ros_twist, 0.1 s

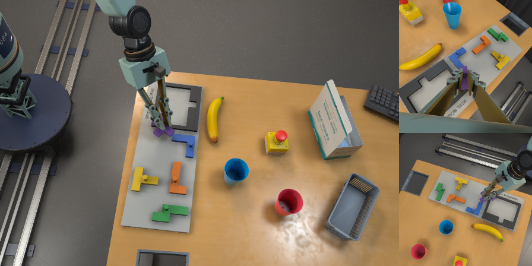R 819 -378 85, 29 -39 -87, -76 -65 3, 14. Camera 892 -927 1057, 4 47 -88, 100 6 8

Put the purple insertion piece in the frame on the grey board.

twist: {linear: {x: 0.038, y: 0.073, z: 0.006}, angular: {x: 0.13, y: -0.07, z: 1.16}}
gripper: {position: 0.000}
